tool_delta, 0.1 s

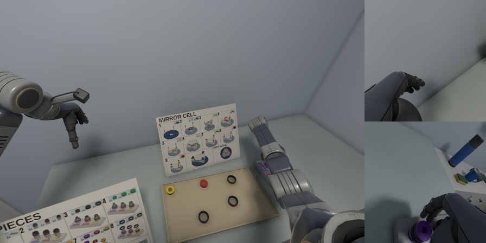R 440 652 498, 0 100 -1, 93 -1 -38, 44, tips 15 17 124, 24 76 125, 6 76 125, -10 40 65, -22 40 58. L -332 352 381, 0 100 0, 24 0 -97, 96, tips 15 12 123, 21 -106 124, 4 -106 125, -13 -107 122, -28 -104 102. Base. Camera 716, 0 63 78, 100 0 0

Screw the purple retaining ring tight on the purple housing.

R499501500500501464501t501500500i500500500m500501500r500500501l501500502 L500501500500500500500 B500500500
